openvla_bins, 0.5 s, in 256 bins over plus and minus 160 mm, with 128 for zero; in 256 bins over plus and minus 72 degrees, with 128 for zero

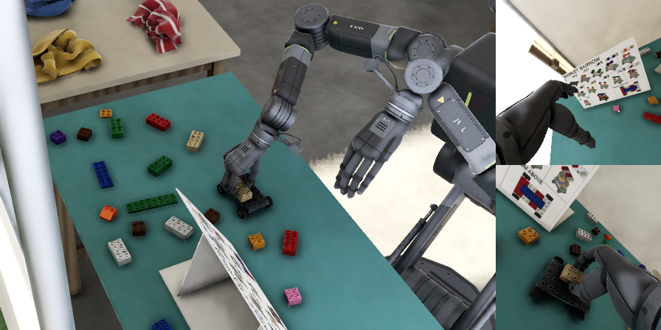R -19 59 1807, -9 73 68, -82 33 -46, 26, tips 15 26 124, 24 66 125, 6 66 124, -10 43 56, -22 41 51. L 220 13 1380, -8 72 69, 72 -44 54, 96, tips 15 12 123, 21 -106 124, 4 -106 125, -13 -107 122, -28 -104 102. Base. Camera 1341, 8 -72 -69

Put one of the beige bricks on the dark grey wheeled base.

128 124 123 128 128 128 88 126 109 133 129 139 131 129 139 131 128 128 128 128 128 128 126 129 128 128 128 128 255 128 128 128 128 128 128 128 128 128 128 128 128 128 128 128 128 128 128
